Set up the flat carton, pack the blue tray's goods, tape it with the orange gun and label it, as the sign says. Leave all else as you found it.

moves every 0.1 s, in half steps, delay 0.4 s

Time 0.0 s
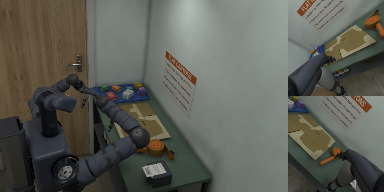C530 R483733559500600500587500550096t515488623i521606624m504606625r487607622l472604602e510688481 L432741626500600500413500450096t515512623i521394624m504394625r487393622l472396602e347740617

hold
R500496500 L500496500
R500490500e500490500 L500490500e500490500
R500478500e500478500 L500478500e500478500
R500468500e500468500 L500468498e500468500
R500460498e500462500 L500460498e500460500
R500452498e500456500 L500452500e500452502
R500450500e500454498 L500450500e500450502
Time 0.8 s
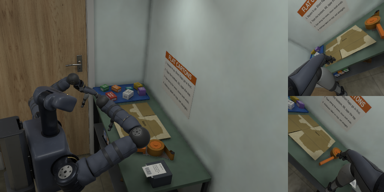C530 R483731559500600500587500550096t515488623i521606624m504606625r487607622l472604602e510687481 L432739626500600500413500450096t515512623i521394624m504394625r487393622l472396602e347739617

R500454500e500456500 L500456500e500456502
R500456500e500458500 L500456500e500458500
R500458500e500458500 L500456500e500458500
R500462500e500458500 L500460498e500460500
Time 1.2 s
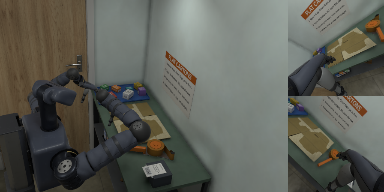C530 R483722559500600500587500550096t515488623i521606624m504606625r487607622l472604602e510679481 L432729626500600500413500450096t515512623i521394624m504394625r487393622l472396602e347730617

R500460498e500458500 L500460498e500460500
R500456498e500458500 L500458500e500458500
R500458500e500460500 L500458500e500460500
R500460500e500460500 L500458500e500460500
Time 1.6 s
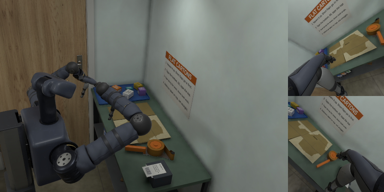C530 R483712559500600500587500550096t515488623i521606624m504606625r487607622l472604602e510669481 L432720626500600500413500450096t515512623i521394624m504394625r487393622l472396602e347720617

R500462500e500460500 L500460500e500460500
R500460500e500460500 L500460500e500460500
R500462498e500462500 L500462498e500462500
R500460498e500462500 L500462498e500462500
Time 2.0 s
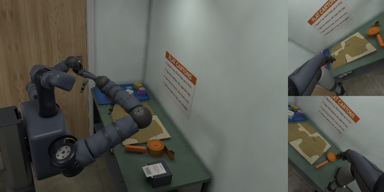C530 R483703559500600500587500550096t515488623i521606624m504606625r487607622l472604602e510660481 L432711626500600500413500450096t515512623i521394624m504394625r487393622l472396602e347711617

R500462500e500462500 L500462500e500462500
R500462500e500462500 L500462500e500462500
R500462500e500462500 L500462500e500462500
R500462500e500462500 L500462500e500462500
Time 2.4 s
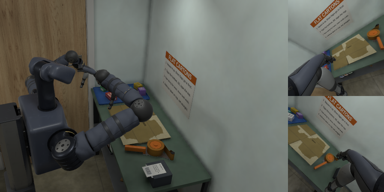C530 R483695559500600500587500550096t515488623i521606624m504606625r487607622l472604602e510652481 L432702626500600500413500450096t515512623i521394624m504394625r487393622l472396602e347703617

R500464500e500462500 L500464500e500464500
R500464498e500464500 L502464498e500466500
R500468498e502466502 L502468498e500468498
R500478500e502472502 L500478500e499476496
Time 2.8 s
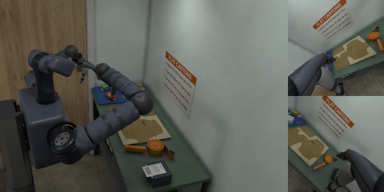C530 R483686559500600500587500550096t515488623i521606624m504606625r487607622l472604602e510643481 L432694626500600500413500450096t515512623i521394624m504394625r487393622l472396602e347694617

R500490500e502484502 L500490500
hold
L500498500
hold
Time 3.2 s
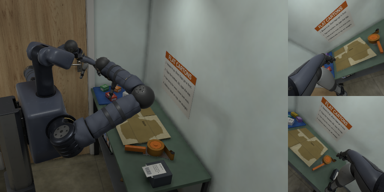C530 R483679559500600500587500550096t515488623i521606624m504606625r487607622l472604602e510636481 L432687626500600500413500450096t515512623i521394624m504394625r487393622l472396602e347687617

hold
hold
B500500503
B500500510
B500500520
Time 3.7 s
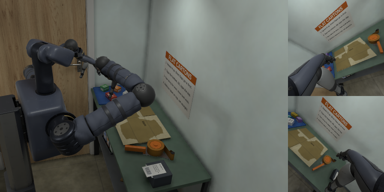C530 R483679559500600500586500550096t515488623i521606624m504606625r487607622l472604602e510634481 L432686626500600500413500450096t515512623i521394624m504394625r487393622l472396602e346685617

B500500530
L496500501 B500500539
R496498503 B500500548
B500500556
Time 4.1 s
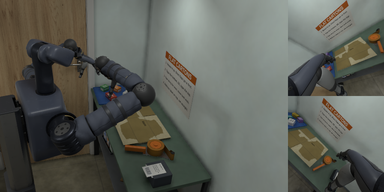C530 R482679560500600500586500552096t515488623i521606624m504606625r487607622l472604602e510634483 L430686626500600500414500448096t515512623i521394624m504394625r487393622l472396602e345685616

L498498500 B500500563
B500500568
B500500573
L498500498 B500500577
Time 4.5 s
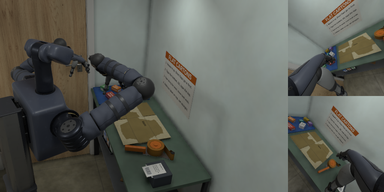C530 R472679571500600500578500562096t515488623i521606624m504606625r487607622l472604602e510634495 L412686629500600500421500438096t515512623i521394624m504394625r487393622l472396602e331686609

B500500580
B500500582
B500500582
B500500580
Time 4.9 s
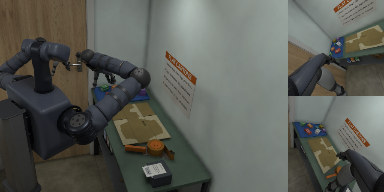C530 R453679584500600500564500577096t515488623i521606624m504606625r487607622l472604602e506634518 L382686629500600500436500423096t515512623i521394624m504394625r487393622l472396602e308686593

B500500578
B500500575
B500500570
B500500563
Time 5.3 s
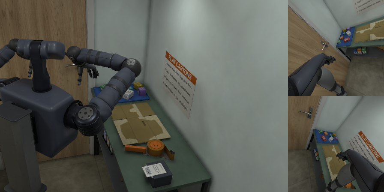C530 R428679595500600500543500590096t515488623i521606624m504606625r487607622l472604602e496634543 L349686621500600500457500410096t515512623i521394624m504394625r487393622l472396602e286686568

B500500556
B500500549
B500500541
L502498502 B500500532
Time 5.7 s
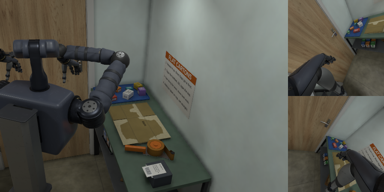C530 R404679599500600500522500597096t515488623i521606624m504606625r487607622l472604602e481633564 L321686607500600500477500403096t515512623i521394624m504394625r487393622l472396602e271686541

B500500522
R504500501 L504500501 B500500512
L504500501 B502500503
B509500499
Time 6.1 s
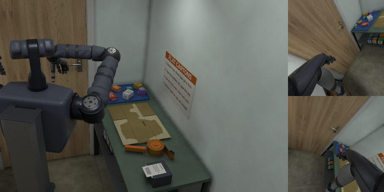C530 R389678599500600500509500600096t515488623i521606624m504606625r487607622l472604602e469633575 L305686595500600500491500400096t515512623i521394624m504394625r487393622l472396602e264686521

B520500497
B532500497
B542500496
B550500495
